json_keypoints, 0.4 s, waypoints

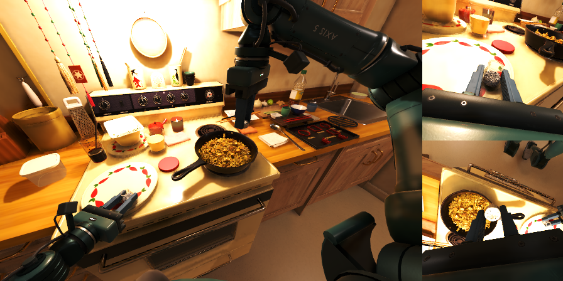R 382 -212 280, 1 0 -100, -56 83 0, 28. L 460 124 35, 81 -55 -22, -56 -83 -1, 32. Base. Head -20 34. Camera 113 -30 433, 78 -28 -56, -34 -94 0
{"right": {"points": [380.6, -212.1, 399.6, 395.0, -231.7, 279.6, 368.2, -192.0, 279.5]}, "left": {"points": [363.5, 189.4, 60.7, 445.9, 102.3, 34.4, 474.9, 145.0, 34.7]}, "base": [0.0, 0.0, 0.000], "head": [-0.350, 0.593]}

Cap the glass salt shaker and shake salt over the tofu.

{"right": {"points": [380.8, -211.6, 399.2, 392.2, -227.8, 279.2, 370.5, -195.5, 279.1]}, "left": {"points": [364.7, 183.5, 144.7, 450.3, 101.1, 118.4, 472.9, 134.4, 118.6]}, "base": [-0.3, -0.1, 0.001]}
